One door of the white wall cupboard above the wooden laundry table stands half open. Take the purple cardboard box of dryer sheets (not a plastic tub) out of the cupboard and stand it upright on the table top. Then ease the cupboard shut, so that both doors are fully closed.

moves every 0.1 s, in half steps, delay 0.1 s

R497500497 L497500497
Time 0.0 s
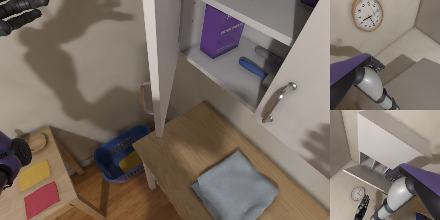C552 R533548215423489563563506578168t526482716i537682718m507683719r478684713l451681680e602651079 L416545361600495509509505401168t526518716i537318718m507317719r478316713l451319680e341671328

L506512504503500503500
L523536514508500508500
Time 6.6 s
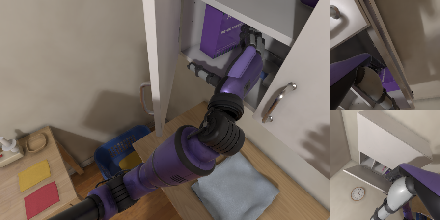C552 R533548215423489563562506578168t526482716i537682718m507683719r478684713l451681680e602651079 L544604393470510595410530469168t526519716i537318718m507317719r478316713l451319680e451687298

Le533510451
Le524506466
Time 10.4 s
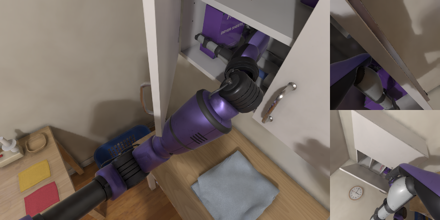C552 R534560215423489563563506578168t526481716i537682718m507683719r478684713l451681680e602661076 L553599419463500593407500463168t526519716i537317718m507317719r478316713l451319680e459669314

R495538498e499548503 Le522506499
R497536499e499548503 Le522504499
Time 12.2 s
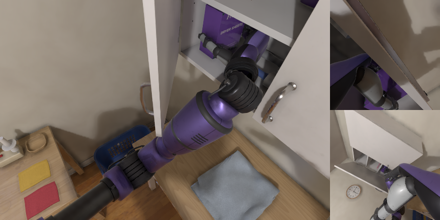C552 R534575215423489563563506578168t526481716i537682718m507683719r478684713l451681680e604676075 L553599419463500593407500463151t527502718i537317718m507331719r478330713l451330686e464675315

L497496497t500498501i500502501m500502500r500499500l500497499
Lt500488502i500508503m500507500r500502500
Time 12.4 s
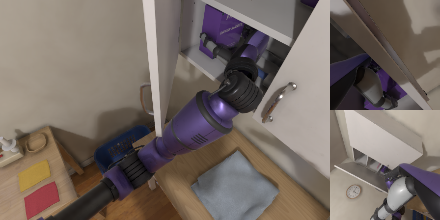C552 R533575215423489563562506578168t526481716i537682718m507683719r478684713l451681680e604676075 L552599419463500593407500463148t527497717i537317718m507328720r478327713l452337689e464675315

R497498499 Lt500476501i500514504m500510500r500504501
Lt500470500i499514504m500509500r500505501
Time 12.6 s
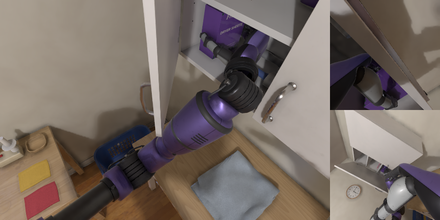C552 R533575215423489563563506578168t526481716i537682718m507683719r478684713l451681680e604676075 L553599419463500593407500463144t527497718i537321719m507331720r478329713l452330685e464675315

L497494497t501470500m500509500
L497482493502500499500t501470500i500512503l500501500
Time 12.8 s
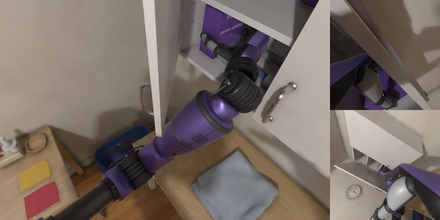C552 R533575215423489563562506578168t526481716i537682718m507683719r478684713l451681680e604676075 L553599419463500593407500463141t527495718i537323720m507332720r478331713l452329685e464675315

L497472482504500500500m500509500
L487472455506498499500t498471500
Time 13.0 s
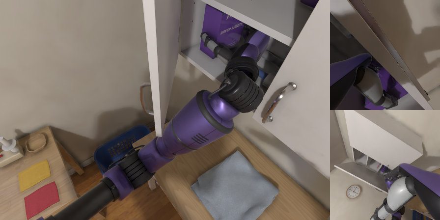C552 R533575215423489563563506578168t526481716i537682718m507683719r478684713l451681680e604676075 L553598419463499593407500463140t530494719i537323720m507332720r478331713l452330685e464674315

L475480432504496500500
L471484421e493502505
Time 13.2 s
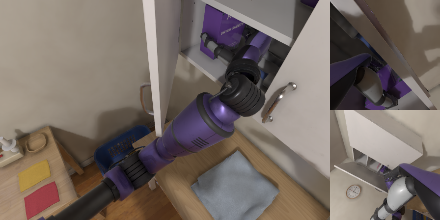C552 R534575215423489563562506578168t526482716i537682718m507683719r478684713l451681680e604676075 L552596415462498593407500462140t530494719i537323720m507332720r478331713l452330685e465675315

L468490425500494500500t496472500e491496510
L463492429t498472500i499513504m500510500e505500496
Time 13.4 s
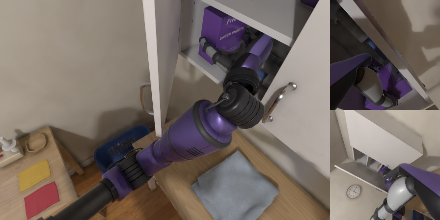C552 R534575215423489563562506578168t526481716i537682718m507683719r478684713l451681680e604676075 L548595404463496593407500463140t530494719i537323720m507332719r478331713l452330685e463677316

L463494429
L461490425
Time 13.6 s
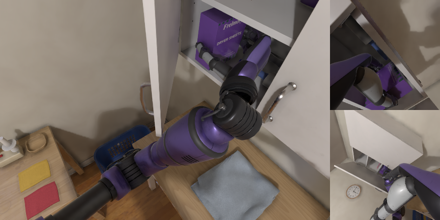C552 R533575215423489563562506578168t526481716i537682718m507683719r478684713l451681680e604676075 L545596399463496593407500463140t530494719i537324720m507332719r478331713l452330685e461679317

L458492422
L454492424499496498500
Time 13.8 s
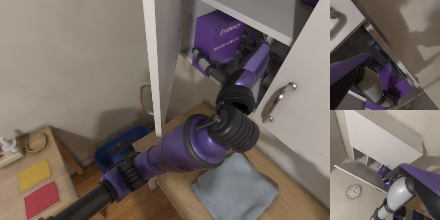C552 R534575215423489563562506578168t526481716i537682718m507683719r478684713l451681680e604676075 L542595391463496593407500463139t530494719i537325720m507332719r478331713l452330685e461681316

L455492426
L457496425497498499500
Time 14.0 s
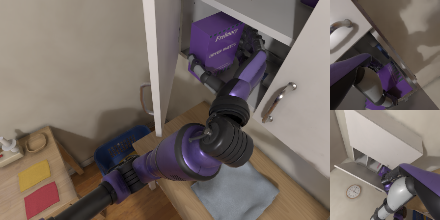C552 R534575215423489563562506578168t526481716i537682718m507683719r478684713l451681680e604676075 L536595381465496594406500465139t531494719i537325720m507332719r478331713l452330685e460684314

L463500424497498499500
L469508428497498499500
